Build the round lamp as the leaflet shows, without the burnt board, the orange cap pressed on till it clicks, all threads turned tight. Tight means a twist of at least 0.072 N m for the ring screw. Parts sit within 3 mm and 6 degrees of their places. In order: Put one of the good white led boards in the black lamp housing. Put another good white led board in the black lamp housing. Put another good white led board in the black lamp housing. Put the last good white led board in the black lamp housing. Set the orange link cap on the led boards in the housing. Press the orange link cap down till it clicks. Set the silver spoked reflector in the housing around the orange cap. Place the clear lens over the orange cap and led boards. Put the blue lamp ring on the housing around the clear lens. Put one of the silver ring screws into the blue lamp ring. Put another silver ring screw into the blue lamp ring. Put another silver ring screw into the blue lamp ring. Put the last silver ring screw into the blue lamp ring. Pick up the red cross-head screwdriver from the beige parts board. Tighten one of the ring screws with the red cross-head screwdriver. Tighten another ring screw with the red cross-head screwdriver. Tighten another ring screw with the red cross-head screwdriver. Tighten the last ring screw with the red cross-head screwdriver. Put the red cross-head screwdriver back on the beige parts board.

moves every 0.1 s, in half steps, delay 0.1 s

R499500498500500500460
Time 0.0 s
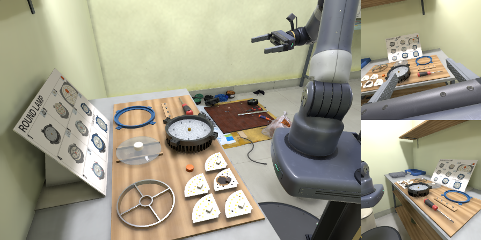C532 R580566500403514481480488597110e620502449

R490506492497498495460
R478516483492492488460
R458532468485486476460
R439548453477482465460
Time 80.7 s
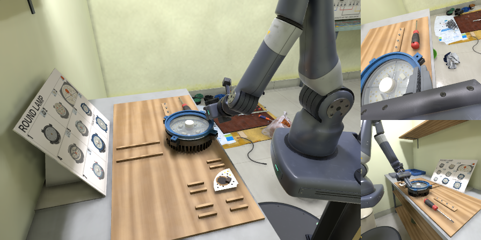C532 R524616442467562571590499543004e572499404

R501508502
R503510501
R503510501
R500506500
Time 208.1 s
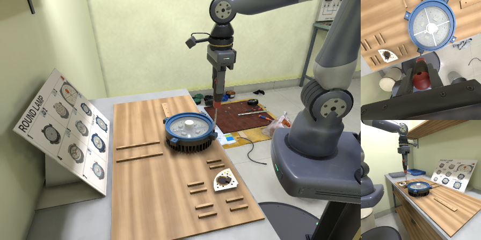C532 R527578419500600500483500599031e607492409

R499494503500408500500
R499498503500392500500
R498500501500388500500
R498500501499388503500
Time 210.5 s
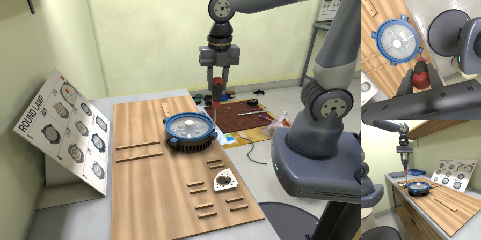C532 R527579418500600500599500511031e606492409

hold
R500504500500548500500
R498504501500596500500
R498504501500614500500
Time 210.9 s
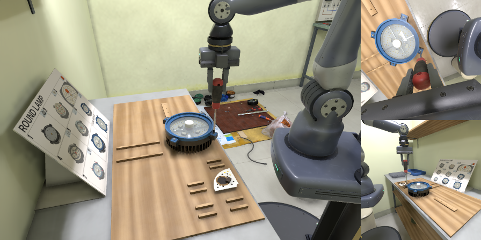C532 R527579418500600500599500488031e606492409

R497504502500616500500
R498504504500616500500
R498504504500616500500
R499504503500618500500
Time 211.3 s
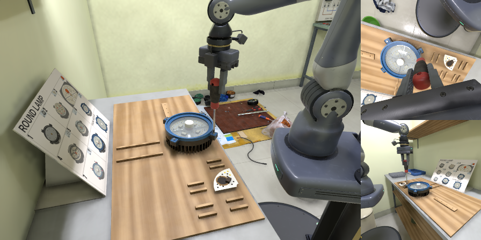C532 R526579418500600500557500418031e606492409

R499504503500616500500
R500504504500618500500
R500504504500616500500
R502504503500616500500
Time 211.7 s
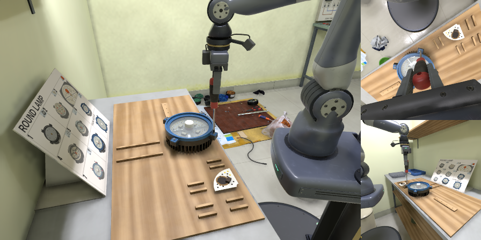C532 R526579419500600500475500403031e606492409

R502504503500618500500
R502504503500618500500
R502504503500616500500
R504504502500618500500
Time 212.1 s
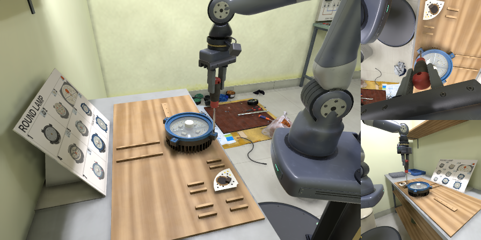C532 R526579419499600500411500455031e606492409

R504504502500618500500
R503504501499618498500
R503504501499618498500
R503504501500618500500
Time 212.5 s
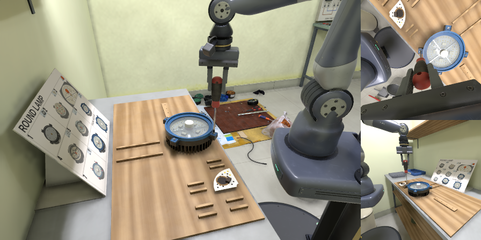C532 R527579419500600500408500539031e606492409

R503504498500616500500
R503504498500618500500
R502502499499608498500
R500496500499562498500
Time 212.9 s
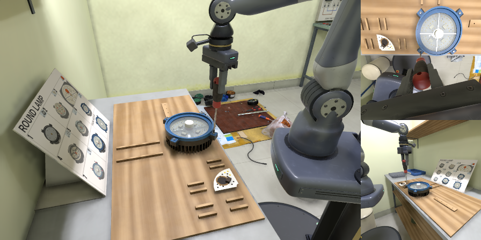C532 R527579419500600500468500595031e607492409

R500490500500506500500
R501490502500448500500
R499494503500408500500
R499498503500392500500
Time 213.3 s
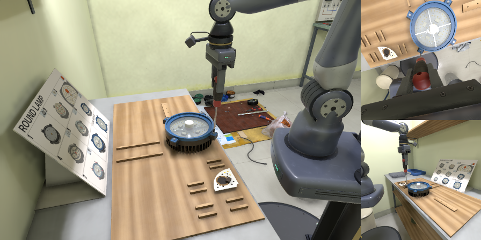C532 R527578419500600500459500591031e607492409

R499500503500388500500
R499500503498386501500
R498498501498386501500
R498498501501386502500
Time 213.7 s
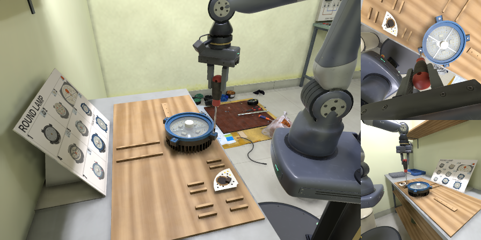C532 R527578419500600500405500530031e607492409

R498500501501388502500
R497500499500386500500
R497500499500388500500
R499498498500388500500
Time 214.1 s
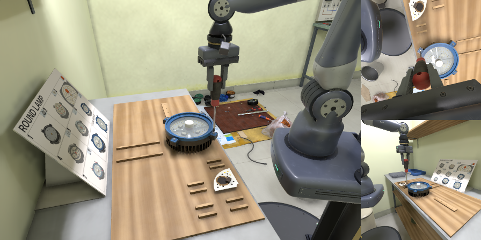C532 R526578419500600500414500449031e606492409

R502498499500386500500
R502500499500386500500
R499500498500388500500
R499500498500386500500
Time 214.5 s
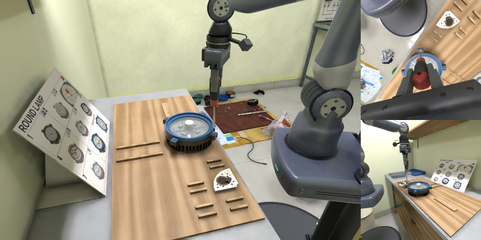C532 R526578419500600500481500402031e606492409

R502500499501386502500
R503500498501386502500
R503498498500386500500
R503498501500386500500
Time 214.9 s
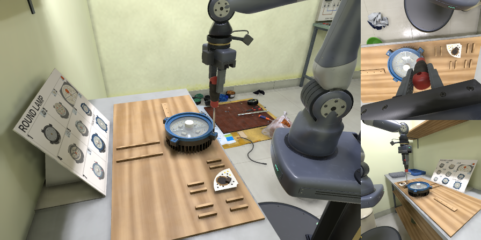C532 R526578418500600500561500421031e606492409

R503498501500388500500
R503498501500386500500
R503500501500394500500
R503508501500434500500
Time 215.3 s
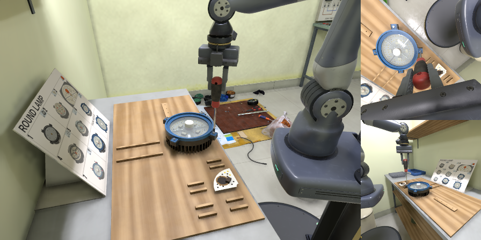C532 R526578418500600500600500492031e607492409

R501512502499478503500
R500508500499496503500
R500502500500500500500
hold
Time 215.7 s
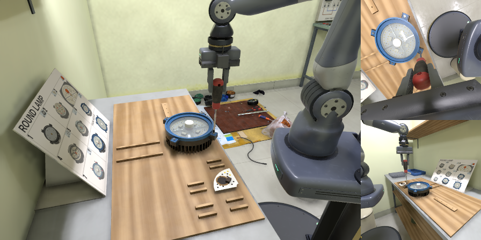C532 R527579418500600500599500512031e606492409

hold
R498502501500548500500
R498502501500596500500
R498502501500616500500
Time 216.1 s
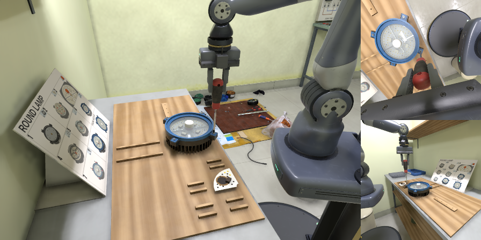C532 R526579418500600500599500489031e606492409

R498502504500616500500
R498502504500616500500
R498502504500618500500
R499502503500616500500
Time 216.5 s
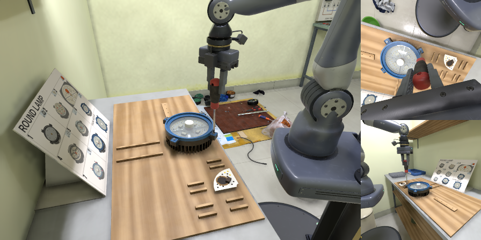C532 R526579418500600500557500418031e606492409

R500502504500616500500
R500502504500616500500
R500502504500616500500
R502502503500616500500
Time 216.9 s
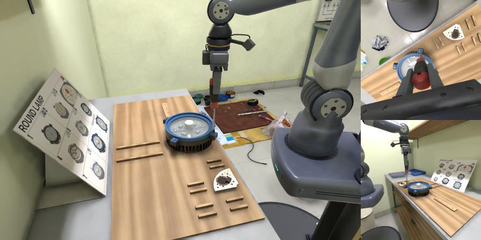C532 R526579419499600500476500403031e606492409

R502502503500618500500
R502502503500618500500
R502502503499616498500
R504502502499618498500
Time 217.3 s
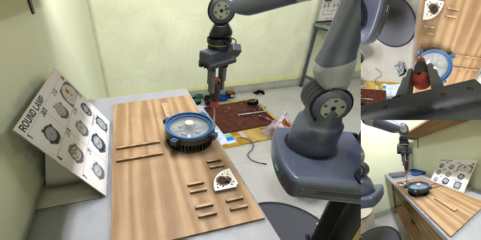C532 R526579419499600500411499455031e606492409

R503502501500618500500
R503502501500618500500
R503502501499616498500
R503502501499616498500
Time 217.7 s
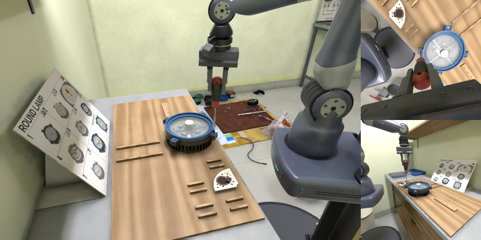C532 R527579419500600500408500539031e606492409

R503502498500616500500
R503502498500616500500
R502502499500608500500
R502496499500562500500
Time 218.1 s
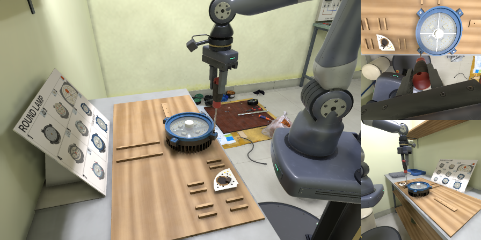C532 R527579419500600500468500595031e607492409

R500490500500506500500
R501490502500448500500
R499494503500408500500
R498498504500390500500
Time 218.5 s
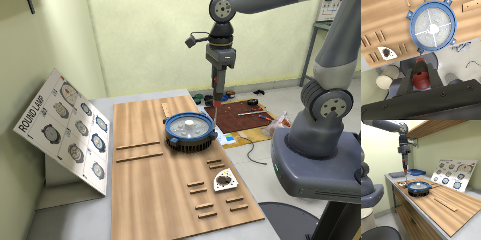C532 R527578419500600500459500591031e607492409

R498500504500388500500
R499500503500388500500
R498498501500386500500
R498498501498386501500
